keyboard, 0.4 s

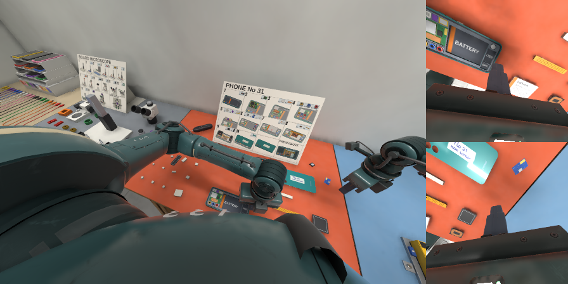R 446 465 213, 0 100 1, 91 -1 42, 0. L 135 505 173, 1 100 1, 99 0 -14, 0. Base. Head 28 47. Camera 559, 0 73 68, 100 0 0

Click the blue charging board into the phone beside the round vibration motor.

B -6 -63 8.5
